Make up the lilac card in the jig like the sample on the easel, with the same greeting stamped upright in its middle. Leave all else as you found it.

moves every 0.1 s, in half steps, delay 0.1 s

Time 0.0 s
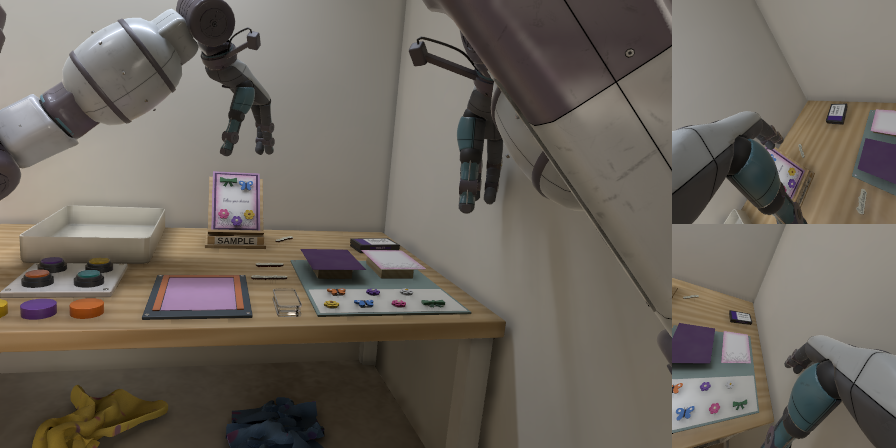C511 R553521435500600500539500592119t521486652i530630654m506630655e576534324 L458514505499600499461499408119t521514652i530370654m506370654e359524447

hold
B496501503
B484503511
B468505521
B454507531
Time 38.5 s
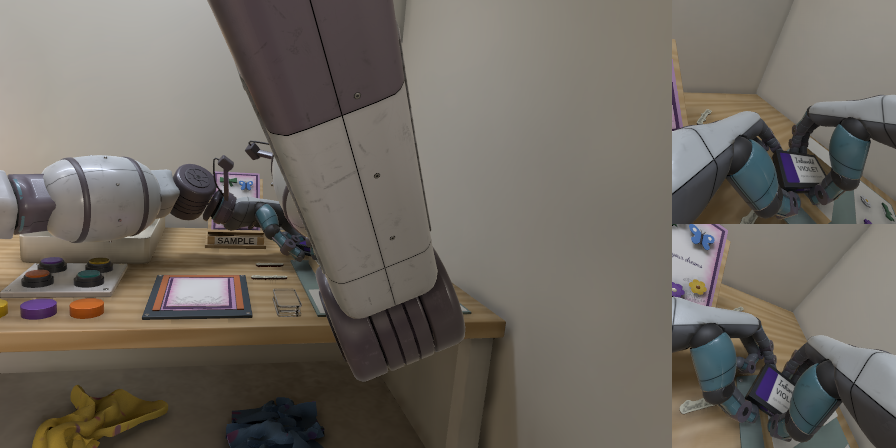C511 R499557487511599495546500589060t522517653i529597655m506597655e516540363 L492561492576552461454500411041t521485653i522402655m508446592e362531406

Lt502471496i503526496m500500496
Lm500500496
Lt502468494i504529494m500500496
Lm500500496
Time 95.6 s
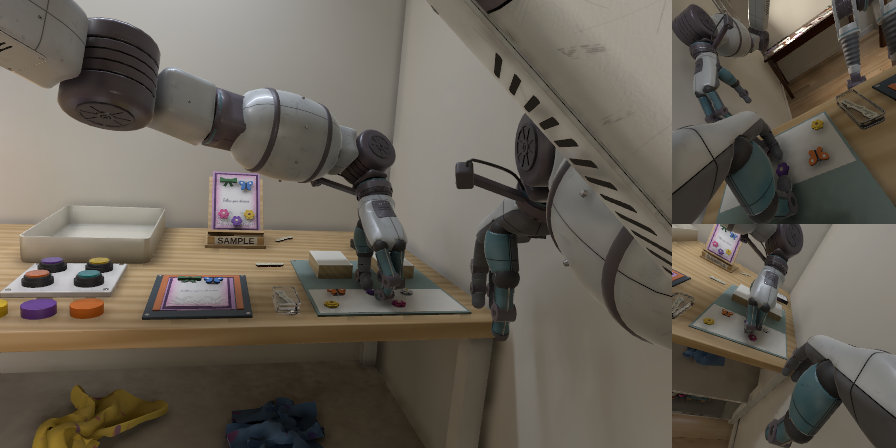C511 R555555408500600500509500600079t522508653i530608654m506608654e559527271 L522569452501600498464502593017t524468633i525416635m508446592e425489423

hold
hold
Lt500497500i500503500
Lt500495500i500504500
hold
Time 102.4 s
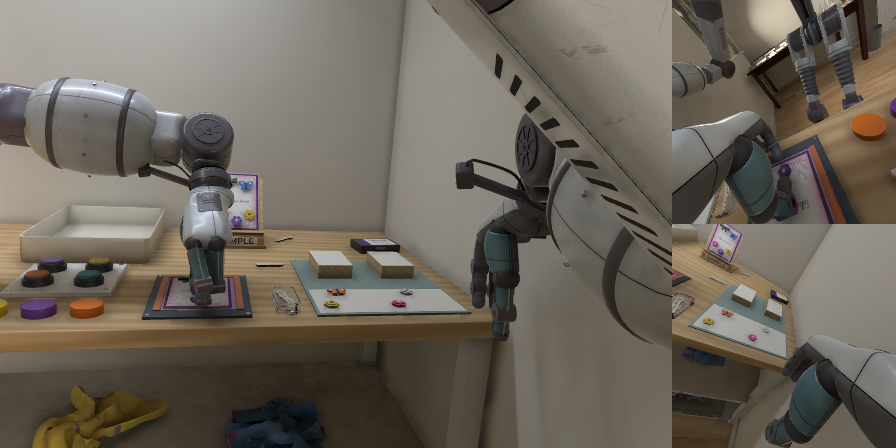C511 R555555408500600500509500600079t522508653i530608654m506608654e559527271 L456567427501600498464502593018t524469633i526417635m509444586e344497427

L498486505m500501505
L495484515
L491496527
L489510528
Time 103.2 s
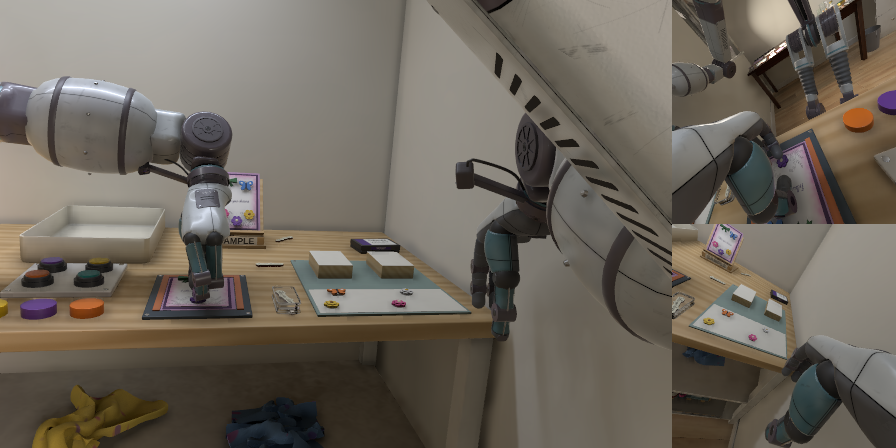C511 R555555408500600501509499600079t522508653i530608654m506608654e559527271 L454567431501600497464503593016t524467633i526416634m509445592e343496427

Li499501502
hold
L499502503t500501500i499500502
L501482504
L512458504i499500502
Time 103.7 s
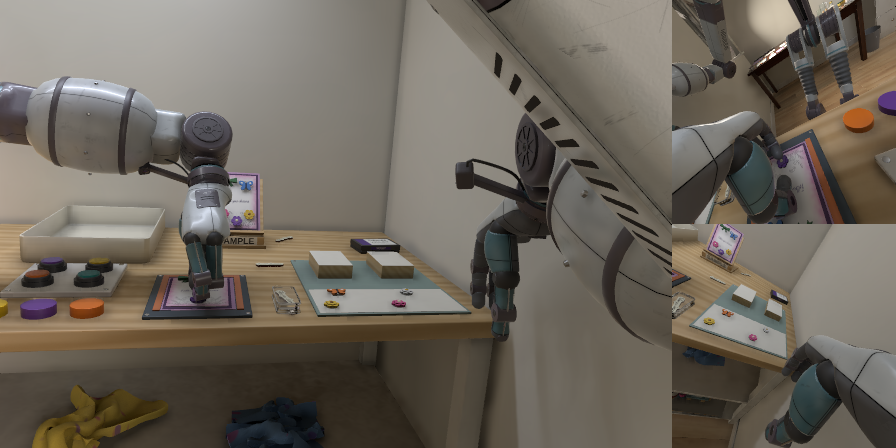C511 R555555407500600500509500600079t522508653i530608654m506608654e559527271 L454566431501600497464503593016t524467633i526416635m509445592e343496427

L549448506i500500501e540478522
L590460508i500500499e580484528
L617476511e610492526
L626484514e620498520
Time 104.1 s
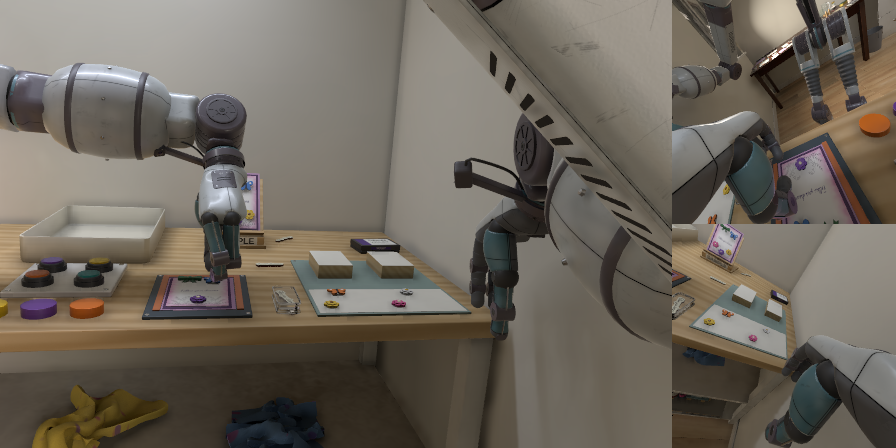C511 R555555408500600500509500600079t522508653i530608654m506608654e559527271 L462558433501600498464502593017t524468633i525416636m509445592e351493431

L627486516e623496515
L626492514e626496507
L626496512e628494500
L626500514e629490492
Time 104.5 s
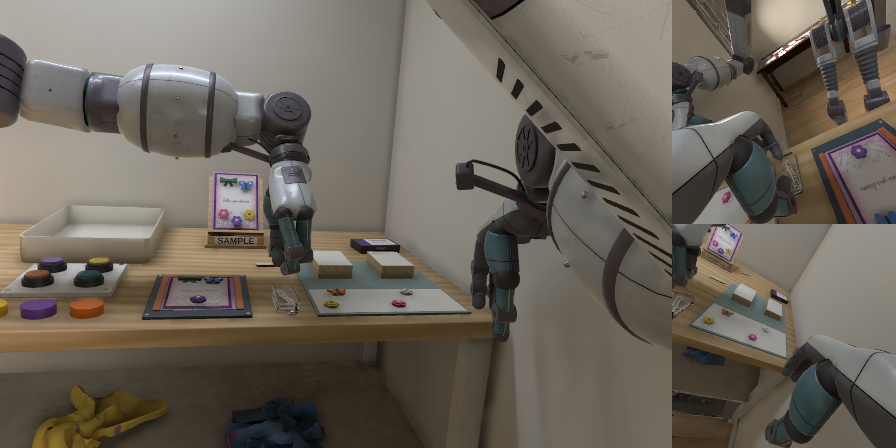C511 R555555408500600500509500600079t522508653i530608654m506608654e559527271 L488556436500600497464503593017t524468633i525416635m509445592e376492434

L626508514e632490484
L626512514e636488476
L621516511e637474472
L613514512e633464469
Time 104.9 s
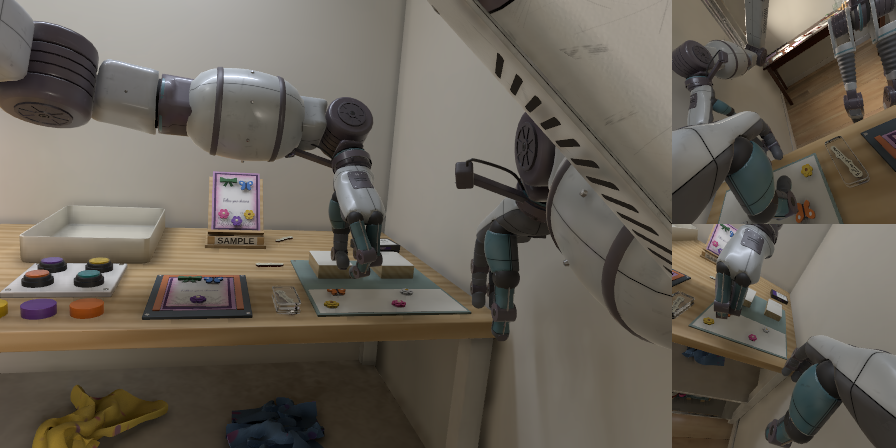C511 R555555408500600500509500600079t522508653i530608654m506608654e559527271 L514557438500600497464503593017t524468633i525416635m509445592e404490431

L591508511e610468469
L564510507e580484469
L534506505
L512500504
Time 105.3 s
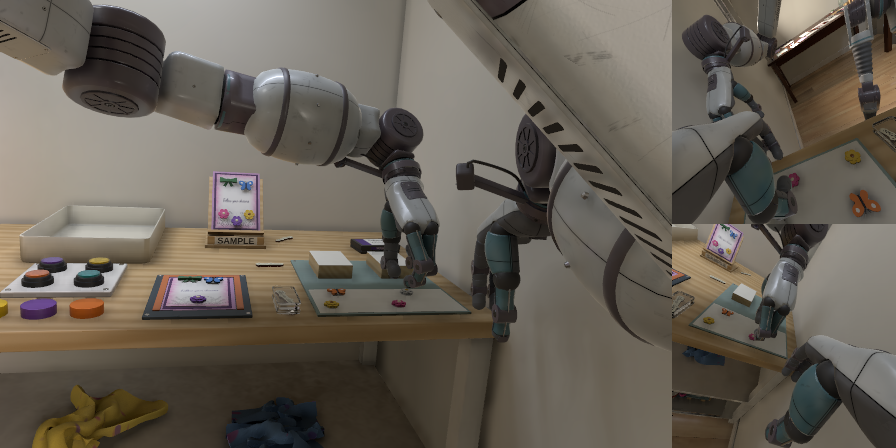C511 R556555408500600500509500600079t522508653i530608654m506608654e559527271 L534559440500600497464503593017t524468633i525416635m509445592e430484423

L501502502
hold
hold
hold
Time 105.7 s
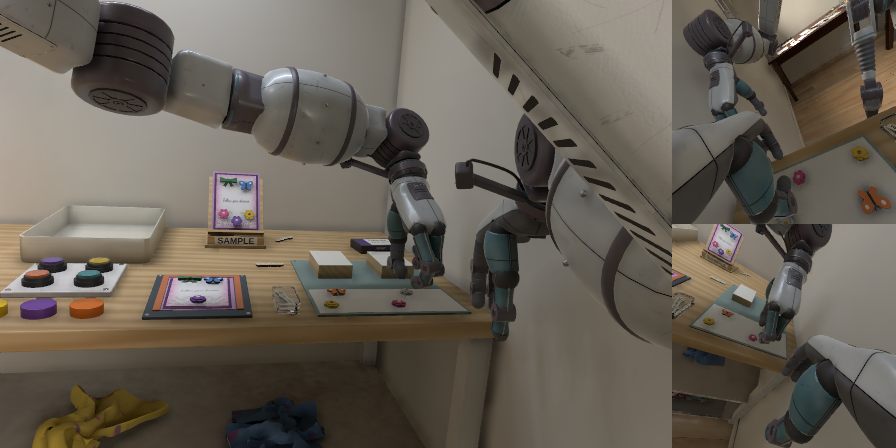C511 R555555408500600500509500600079t522508653i530608654m506608654e559527271 L534559440501600498464502593017t524468633i525416635m509445592e430484423

hold
hold
L489528500
L483552500
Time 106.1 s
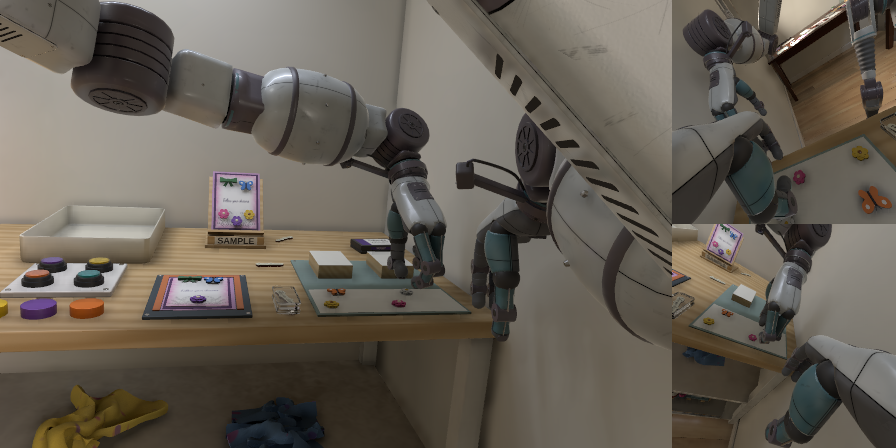C511 R555555408500600501509499600079t522508653i530608654m506608654e559527271 L534560440501600498464502593017t524468633i525416635m509445592e430485423

L485560499
L496542499
L500524500
hold
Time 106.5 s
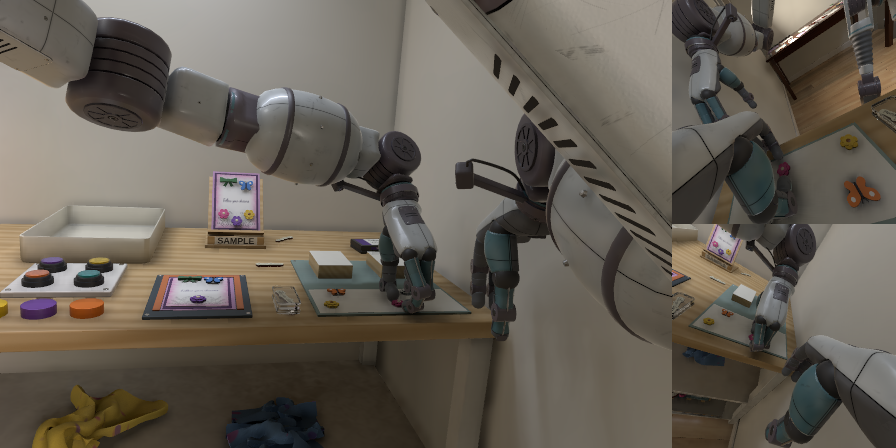C511 R555555408500600500509500600079t522508653i530608654m506608654e559527271 L532569440501600498464502593017t524468633i526416634m509445592e429489421

hold
Lt500500501i500499501
hold
Lt500497501i500502501
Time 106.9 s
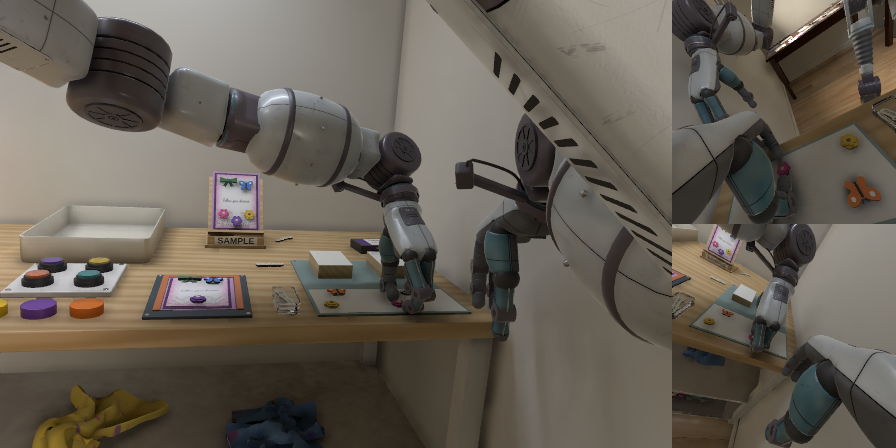C511 R555555408500600500509500600079t522508653i530608654m506608654e559527271 L532569440501600498464502593016t524468633i526416634m509445592e430489421

Lt500495501i500504501
Lt500495500
Li500504501
Lt500502500i500504501
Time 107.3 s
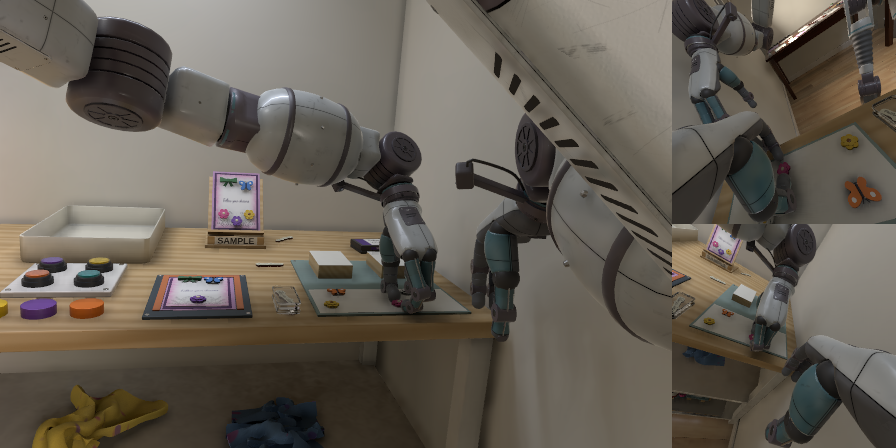C511 R555555408500600500509500600079t522508653i530608654m506608654e559527271 L532569440501600498464502593011t524464633i526420635m509445592e430489421

L498508501i500504500
Li500504500
Li500504501
Li500504501
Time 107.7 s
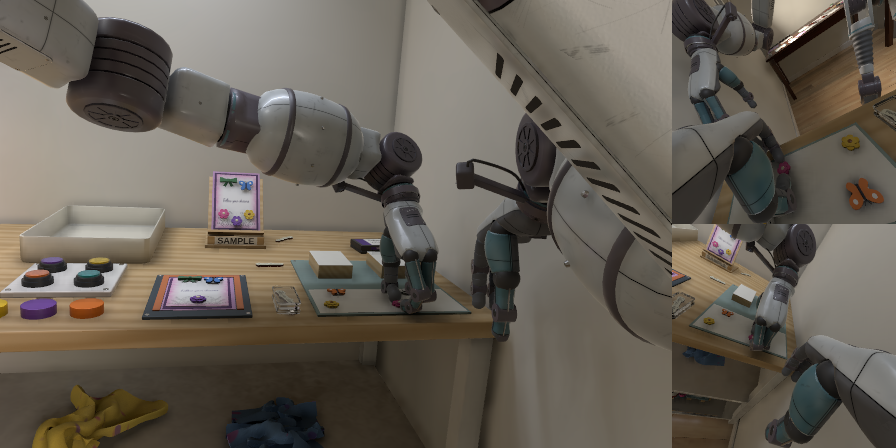C511 R555555407500600500509499600079t522508653i530608654m506608654e559527271 L532569440501600498464502593010t524465633i527424634m509445592e430490421

Li500499501
Lt500498500i500499500
Lt500496499i500502499m500501496
L499504503
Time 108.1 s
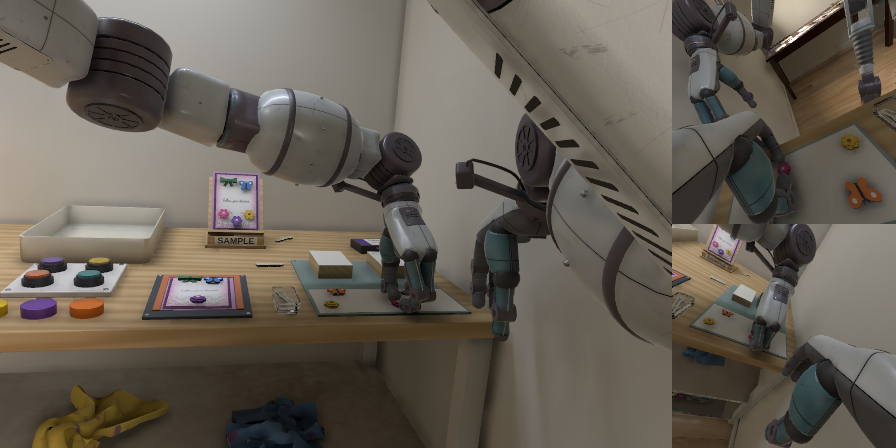C511 R555555408500600500509500600079t522508653i530608654m506608654e559527271 L532569440501600498464502593008t524464632i527425634m509446592e430490421

L498500501i501504499m500500496
L498496501t501498500m500500496
L498494501
L498484501i500504499m500500496
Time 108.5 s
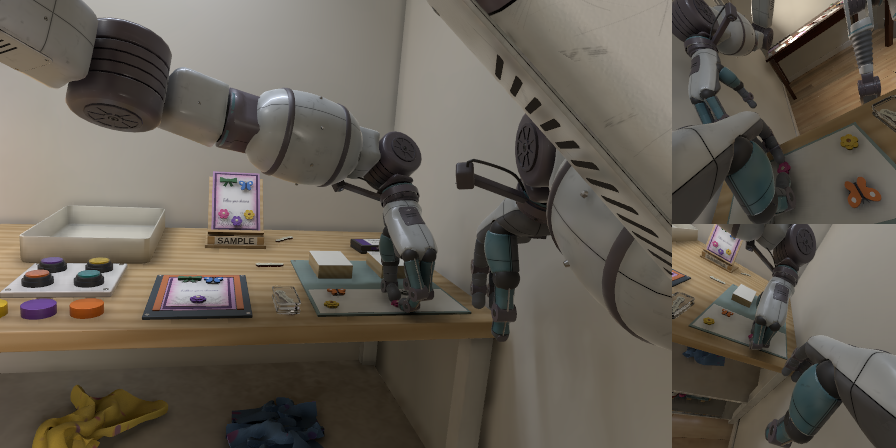C511 R555555408500600500509500600079t522508653i530608654m506608654e559527271 L532569440501600498464502593007t524463633i527426635m509446586e430490421

L498470501t500497499m500500496e490482514
L482458498t500496499i500504499
L450450492m500499497
L411456490t500495499i501505499
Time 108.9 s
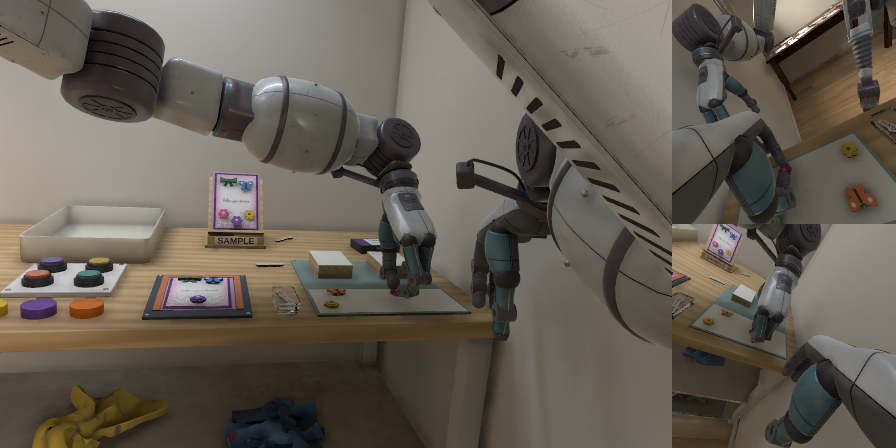C511 R556555408500600501509499600079t522508653i530608654m506608654e559527271 L530562440501600499464501593006t524463633i527427635m509446582e426487424

L382468485m500499498e352504549
L366482483e344506540
L359490481e344506529
L359494481e350508516
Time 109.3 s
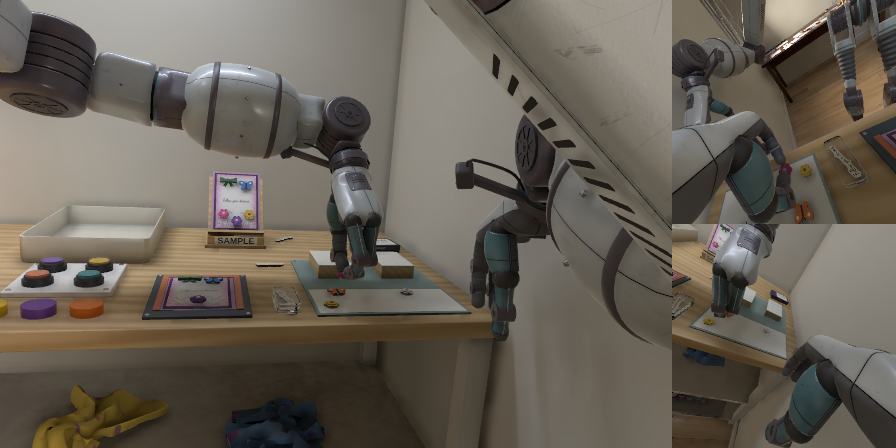C511 R555555408500600501509499600079t522508653i530608654m506608654e559527271 L506556437501600499464501593007t524463634i527427636m509445580e399487434

L361502480m500499499e355508506
L361508480e360506495
L361514480e364504488
L362518482e369502479
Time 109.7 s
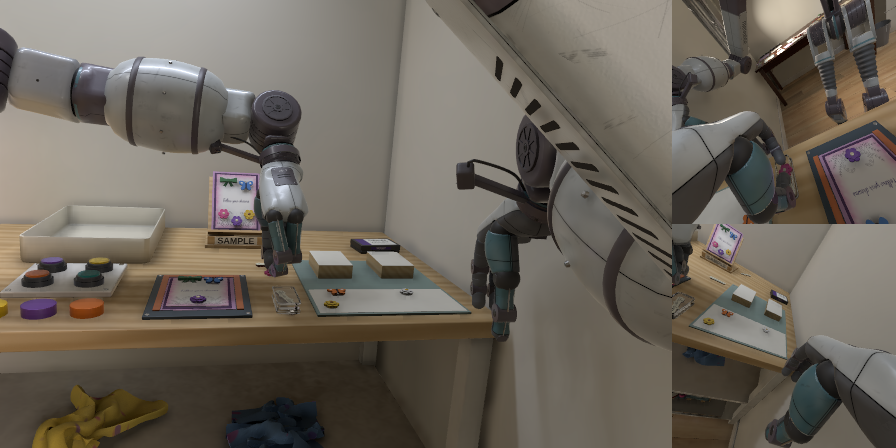C511 R555555408500600501509499600079t522508653i530608654m506608654e559527271 L478557433501600499464501593007t524463634i527427636m509444579e369488436

L365522481e373502474
L383520483e392500473
L410516486e419500476
L444510493e451498484
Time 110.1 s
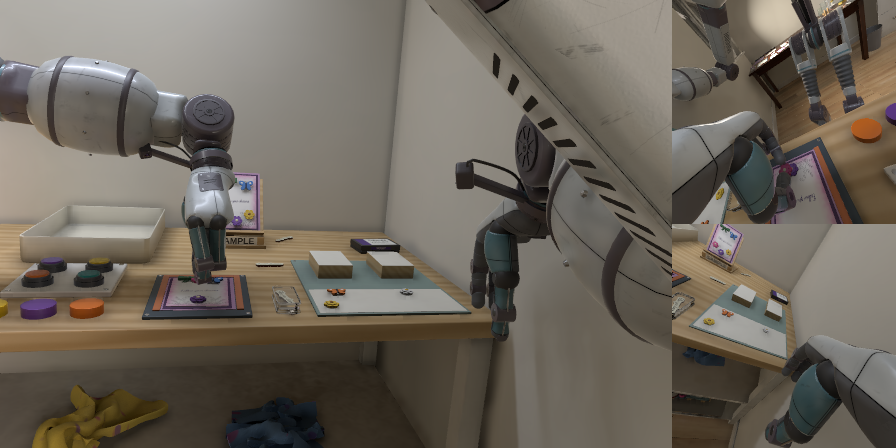C511 R555555408500600501509499600079t522508653i530608654m506608654e559527271 L453560429501600498464502593007t524463634i527427636m509444579e343488431

L473506497
hold
hold
hold
